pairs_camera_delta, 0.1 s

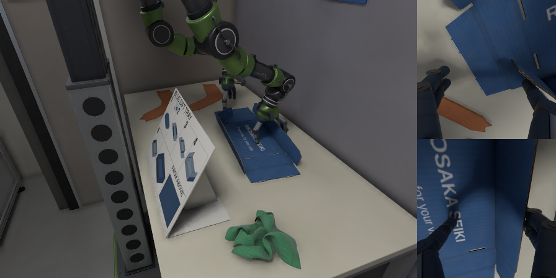R 257 -13 1119, 24 79 56, 94 -34 8, 100, tips 0 -59 145, 12 58 147, -12 58 146. L 98 -176 1333, 7 79 61, -33 60 -73, 120, tips 0 69 145, 12 -68 147, -12 -68 147. Base. Camera 625, -4 -85 -53

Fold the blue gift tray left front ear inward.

R: position x=+2 y=+6 z=+3 rotation rx=+0.5 ry=+1.1 rz=-1.8 grip=-15 thumb thumb_x=+0 thumb_y=+5 thumb_z=+2 index index_x=+0 index_y=+1 index_z=+0 middle middle_x=+0 middle_y=+1 middle_z=+1 | L: position x=+10 y=+5 z=-14 rotation rx=-0.2 ry=-4.7 rz=-2.9 grip=-1 thumb thumb_x=+0 thumb_y=+0 thumb_z=+0 index index_x=+0 index_y=+0 index_z=+0 middle middle_x=+0 middle_y=+0 middle_z=+0 | base forward=+0 left=+0 turn_left=+0.0
